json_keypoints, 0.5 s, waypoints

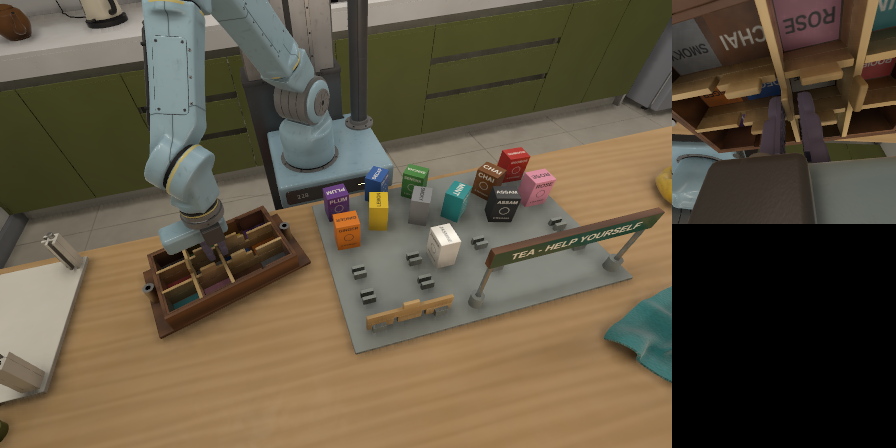R 436 -236 60, 0 0 -100, 29 -96 0, 13. Base. Camera 899 -95 555, -68 13 -72, 24 97 -6
{"arm": {"points": [436.0, -236.0, 179.8, 431.3, -220.6, 59.8, 441.0, -252.1, 59.9]}, "base": [0.0, 0.0, 0.000]}

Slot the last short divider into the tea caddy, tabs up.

{"arm": {"points": [465.2, -191.0, 226.1, 458.5, -176.4, 106.0, 472.6, -206.3, 106.2]}}
